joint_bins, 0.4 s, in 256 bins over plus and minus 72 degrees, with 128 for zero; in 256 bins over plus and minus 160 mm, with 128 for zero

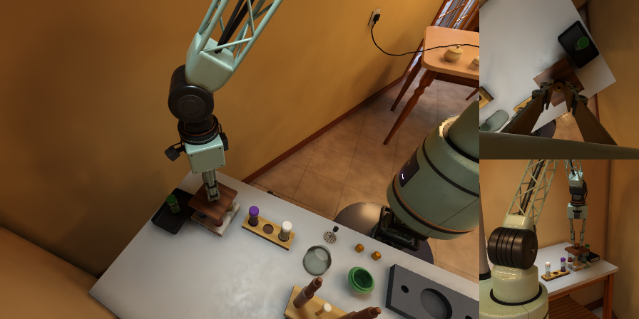R joints -35 45 100 0 35 168, 687 455 168, 0 0 -100, 73 -69 0, 29. Torso joints 153. Camera 416 755 771, 32 -56 -76, -88 -47 -2

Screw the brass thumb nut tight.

128 128 128 128 128 128 67 128
